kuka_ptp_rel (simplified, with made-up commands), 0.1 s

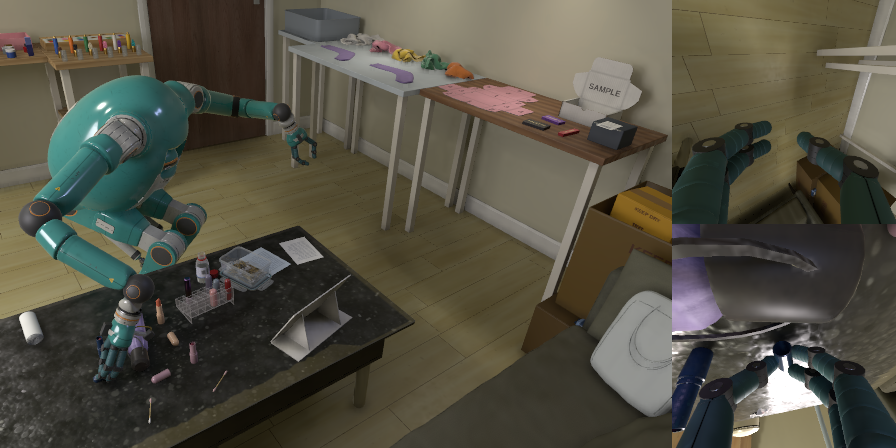R joints -1 72 19 90 49 -84 52, 255 -708 434, -31 -42 -86, 65 -75 13, 11, tips 0 -15 145, 12 15 147, -12 11 147. L joints 42 73 3 120 -134 87 74, 560 414 575, 47 19 -86, 67 56 48, 27, tips 0 23 145, 12 -21 146, -12 -21 146. Torso joints 159. Base. Camera 895 -1522 1438, -9 85 -51, 99 14 6

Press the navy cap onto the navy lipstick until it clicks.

R: PTP_REL {A1 0.26, A2 -0.06, A3 -0.27, A4 -0.20, A5 -0.08, A6 0.10, A7 -0.03}
R: GRIP(0.0)
L: PTP_REL {A1 0.05, A2 0.00, A3 -0.04, A4 0.01, A5 -0.01, A6 0.04, A7 0.02}
L: GRIP(27.9)
